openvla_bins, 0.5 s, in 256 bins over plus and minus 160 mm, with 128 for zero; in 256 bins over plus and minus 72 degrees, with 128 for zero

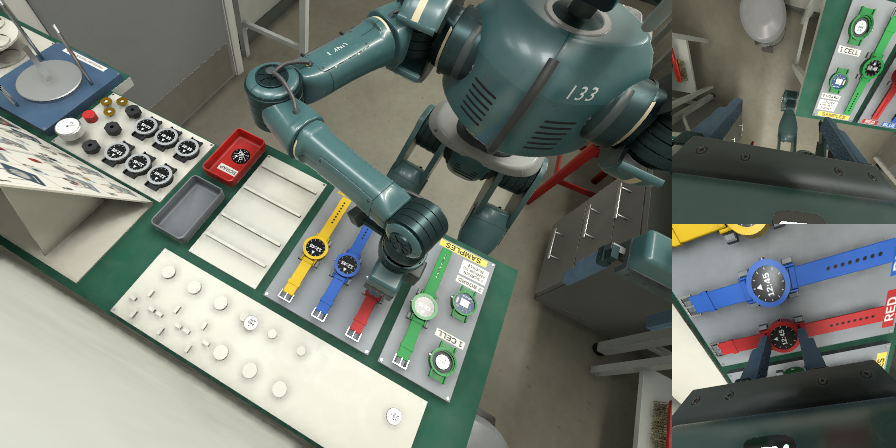R 82 101 629, -10 46 88, 49 -75 45, 38. L 388 104 487, -9 46 88, -85 -49 17, 110. Base. Camera 622, 9 -46 -88

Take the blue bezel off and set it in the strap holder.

123 111 104 127 128 128 125 128 128 128 128 128 128 255 128 128 128
